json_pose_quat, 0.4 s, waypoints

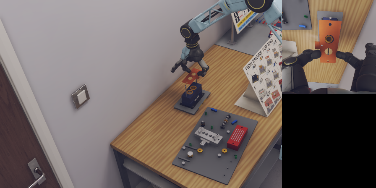R 808 -75 173, 0 0 -100, 99 13 0, 42, tips 0 -35 159, 30 115 165, 0 30 161, -30 115 165. Camera -174 1180 1424, 58 -50 -65, -73 -66 -14
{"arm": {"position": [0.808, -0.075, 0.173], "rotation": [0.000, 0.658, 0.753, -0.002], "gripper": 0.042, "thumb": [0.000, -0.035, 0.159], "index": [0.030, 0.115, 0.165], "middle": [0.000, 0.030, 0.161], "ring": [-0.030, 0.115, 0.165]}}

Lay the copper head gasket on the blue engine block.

{"arm": {"position": [0.807, -0.067, 0.173], "rotation": [0.000, 0.654, 0.757, -0.003], "gripper": 0.027, "thumb": [0.000, -0.031, 0.157], "index": [0.030, 0.114, 0.165], "middle": [0.000, 0.022, 0.158]}}
